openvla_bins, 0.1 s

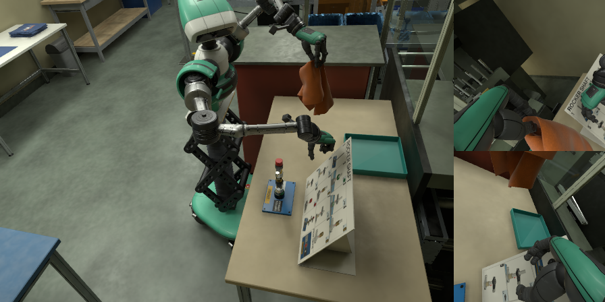R 351 9 1218, 11 74 67, 80 -46 38, 44, tips 15 17 124, 24 77 125, 6 77 125, -10 40 66, -21 40 59. L 337 -326 1171, 35 84 42, -63 -12 77, 0, tips 13 -39 126, 25 -48 125, 5 -51 127, -10 -43 56, -22 -42 51. Base. Camera 1922, -12 -74 -66

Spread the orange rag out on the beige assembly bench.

128 128 128 128 128 128 117 128 128 128 128 128 128 128 128 128 128 128 128 128 128 128 128 128 128 128 128 128 0 128 128 128 128 128 128 128 128 128 128 128 128 128 128 128 128 128 128
